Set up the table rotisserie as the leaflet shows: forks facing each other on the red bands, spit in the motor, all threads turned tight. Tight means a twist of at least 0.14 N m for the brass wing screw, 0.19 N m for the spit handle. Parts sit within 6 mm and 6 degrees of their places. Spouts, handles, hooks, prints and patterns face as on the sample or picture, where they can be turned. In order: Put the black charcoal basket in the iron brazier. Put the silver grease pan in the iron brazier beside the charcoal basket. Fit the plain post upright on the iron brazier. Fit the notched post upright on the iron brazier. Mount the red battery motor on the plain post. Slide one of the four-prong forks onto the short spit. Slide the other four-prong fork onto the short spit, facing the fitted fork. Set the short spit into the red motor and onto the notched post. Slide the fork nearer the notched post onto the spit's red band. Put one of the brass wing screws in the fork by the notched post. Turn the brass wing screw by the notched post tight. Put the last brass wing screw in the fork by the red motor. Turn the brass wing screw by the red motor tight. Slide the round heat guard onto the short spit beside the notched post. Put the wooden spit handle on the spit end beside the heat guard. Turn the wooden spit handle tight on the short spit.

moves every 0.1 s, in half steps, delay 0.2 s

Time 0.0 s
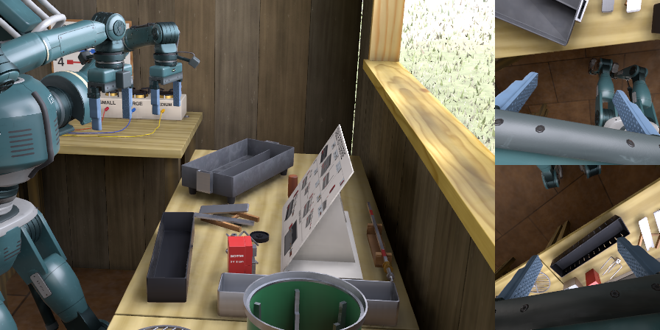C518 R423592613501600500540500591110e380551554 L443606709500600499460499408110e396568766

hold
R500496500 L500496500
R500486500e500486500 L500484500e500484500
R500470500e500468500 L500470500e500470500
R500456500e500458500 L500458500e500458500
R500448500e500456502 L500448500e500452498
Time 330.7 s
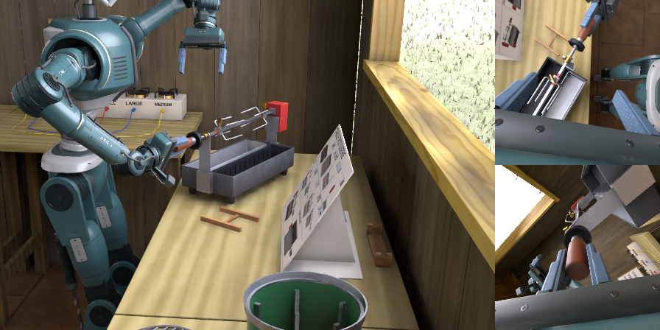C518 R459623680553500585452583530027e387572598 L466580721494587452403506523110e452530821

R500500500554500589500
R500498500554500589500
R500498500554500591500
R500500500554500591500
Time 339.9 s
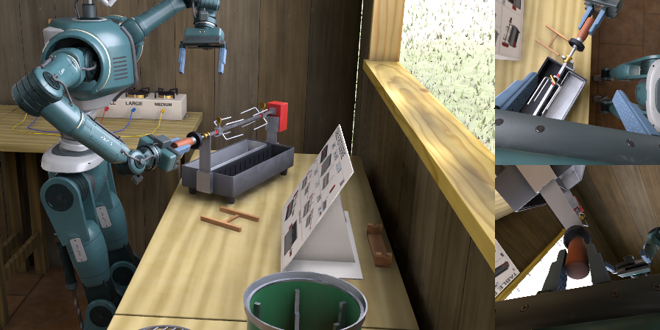C518 R459623680553501585420466550027e387572598 L466580721494587452403506523110e452530821

R500500500
hold
hold
hold
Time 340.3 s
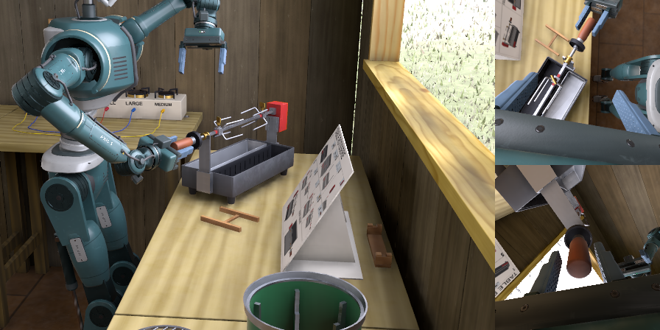C518 R459623680553501585420466550050e387572598 L466580721494587452403506523110e452530821

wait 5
R494500492
R488500480
R481500468
R475500459
R471500455
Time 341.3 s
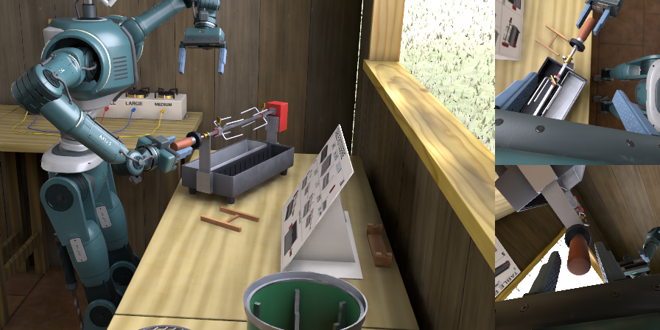C518 R458623678553501585420466550050e386570598 L466580721494587452403506523110e452530821

R471500455
R471500455
R473500457
R479500465e490482502
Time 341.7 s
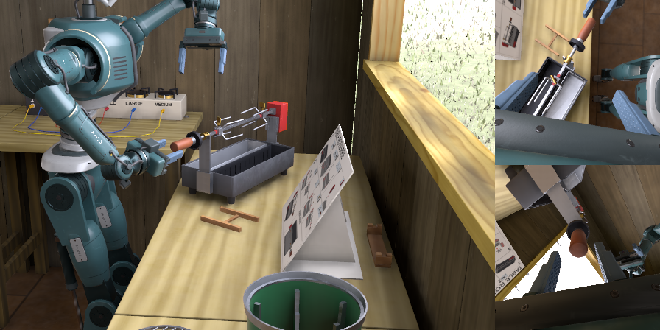C518 R452623669553501585421466550050e386561599 L466580721494587452403506523110e452530821

R485500476e492492502
R492500488
hold
hold
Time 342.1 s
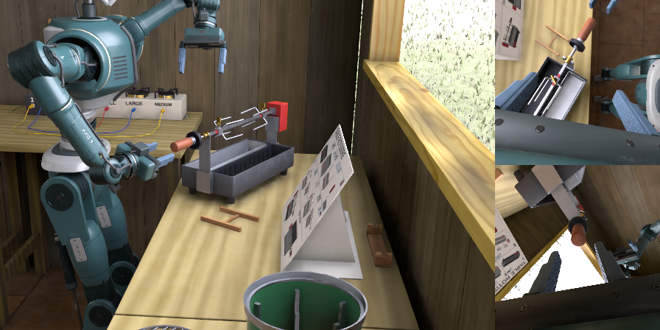C518 R447623662553501585420466550050e385557599 L466580721494587452403506523110e452530821

hold
hold
hold
hold
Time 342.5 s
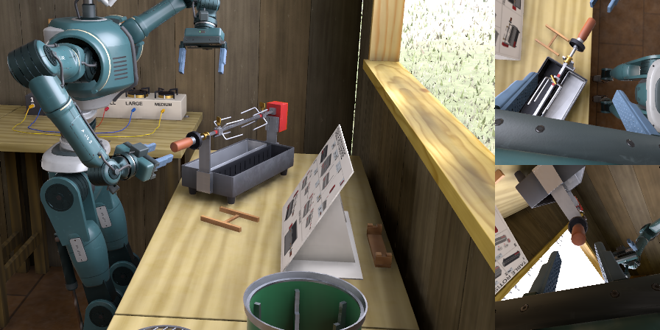C518 R447623661553501585421466550050e385557600 L466580721494587452403506523110e452530821

hold
hold
hold
hold
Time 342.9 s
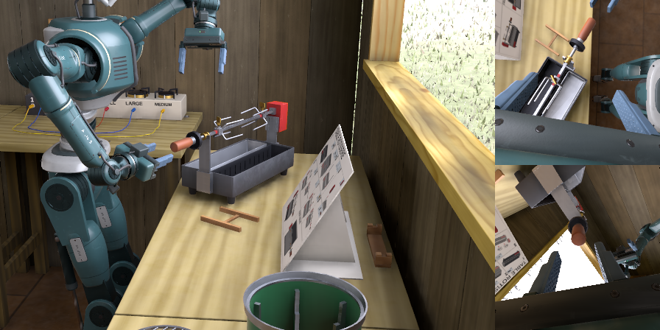C518 R447623661553501585420466550050e385557600 L466580721494587452403506523110e452530821

done
